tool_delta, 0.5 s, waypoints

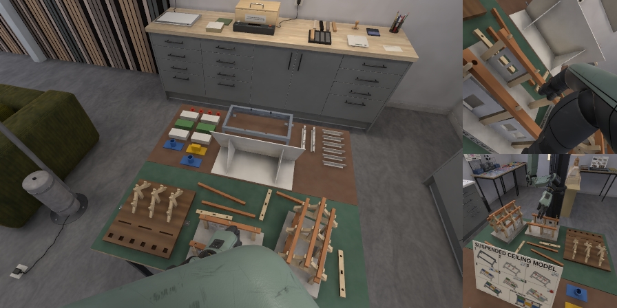R -9 804 231, 32 95 -6, 26 -3 97, 115, tips 20 -12 148, 30 122 150, 8 124 150, -13 48 79. Base. Head 72 50. Camera 948, 0 76 65, 100 0 0

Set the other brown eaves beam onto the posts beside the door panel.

R513508473506528507471t500515501i501486500m500479500r500500500 B500500500 E499500
